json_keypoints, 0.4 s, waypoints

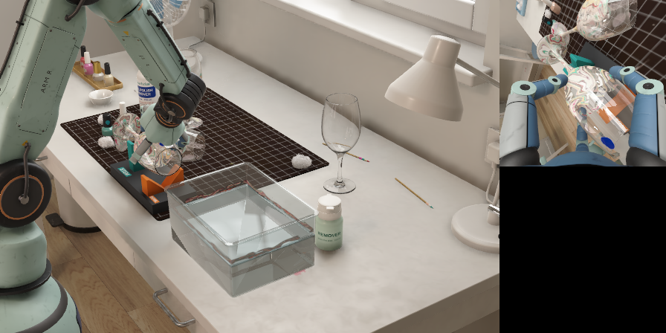R 334 246 124, 0 72 -69, 3 -69 -72, 77, tips 0 -34 145, 47 25 147, -47 25 147. Base. Camera -274 -1229 878, 45 77 -46, 86 -52 -3
{"arm": {"points": [333.4, 159.6, 206.8, 332.3, 280.0, 159.1, 334.9, 212.8, 88.7], "thumb": [0.0, -33.8, 145.1], "index": [47.3, 24.7, 146.7], "middle": [-46.8, 24.8, 146.7]}, "base": [0.0, 0.0, 0.000]}

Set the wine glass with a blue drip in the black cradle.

{"arm": {"points": [333.4, 158.6, 196.6, 332.4, 273.9, 143.7, 334.6, 216.9, 83.9], "thumb": [0.0, -29.6, 143.2], "index": [28.2, 19.6, 144.7], "middle": [-27.9, 20.4, 144.7]}, "base": [-0.1, -0.1, 0.000]}
